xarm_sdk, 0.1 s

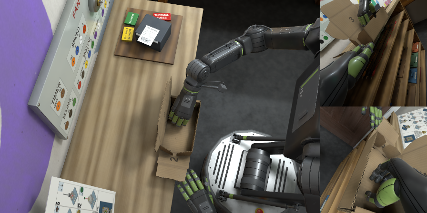R 426 27 818, 11 1 -99, 1 100 1, 27, tips 16 27 124, 21 69 125, 4 70 125, -13 70 121, -28 72 109. L 289 289 769, 24 -25 -94, -64 68 -35, 28, tips 56 -104 74, 27 -143 97, 5 -151 105, -18 -145 98, -40 -122 87. Base. Camera 378 484 1973, 12 -38 -92, -95 -31 1
right.set_servo_cartesian([425.8, 26.5, 818.0, 179.6, 6.5, 179.6])
right.set_gripper_position(242)
right.move_thumb(15.7, 26.8, 124.3)
right.move_index(20.9, 68.6, 125.0)
right.move_middle(4.4, 69.8, 125.1)
right.move_ring(-12.7, 69.6, 121.3)
right.move_little(-27.7, 72.0, 109.4)
left.set_servo_cartesian([289.2, 288.6, 769.4, -159.5, 0.4, -136.6])
left.set_gripper_position(251)
left.move_thumb(55.9, -103.7, 74.3)
left.move_index(26.6, -143.1, 96.6)
left.move_middle(5.0, -151.0, 104.6)
left.move_ring(-18.0, -144.7, 98.2)
left.move_little(-39.5, -121.7, 87.0)
base.move(0.0, 0.0, 0.0)

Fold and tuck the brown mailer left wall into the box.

right.set_servo_cartesian([424.2, 25.5, 804.8, 180.6, 6.2, 179.7])
right.set_gripper_position(369)
right.move_thumb(14.7, 20.8, 125.2)
right.move_index(22.0, 85.4, 126.9)
right.move_middle(4.2, 70.2, 125.9)
right.move_ring(-12.7, 69.2, 121.3)
right.move_little(-27.8, 71.6, 109.4)
left.set_servo_cartesian([303.6, 294.3, 801.8, -161.0, 0.4, -146.6])
left.set_gripper_position(265)
left.move_thumb(56.2, -103.8, 73.9)
left.move_index(27.2, -143.6, 97.0)
left.move_middle(3.9, -153.5, 101.3)
left.move_ring(-18.1, -145.7, 97.2)
left.move_little(-39.8, -123.7, 84.5)
base.move(0.0, 0.1, 0.0)
